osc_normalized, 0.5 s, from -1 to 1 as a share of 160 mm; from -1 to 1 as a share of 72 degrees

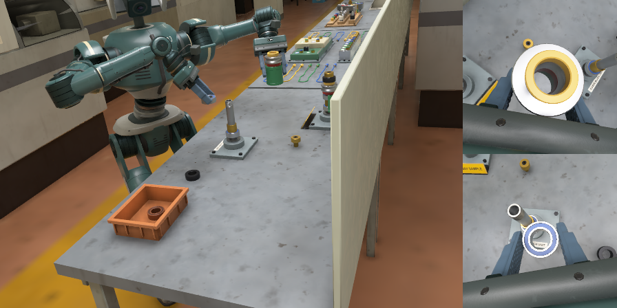R 440 21 205, 37 48 -80, 78 -62 -1, 46. L 445 281 223, 53 -30 -79, -50 -87 0, 57. Base. Camera 1579 -593 617, -78 46 -43, 55 83 -11

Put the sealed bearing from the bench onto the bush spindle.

[0.036, 0.383, 0.010, 0.003, -0.003, -0.041, 0.35, 0.000, 0.000, 0.000, 0.000, 0.000, 0.000, 0.13, 0.000, 0.000, 0.000]
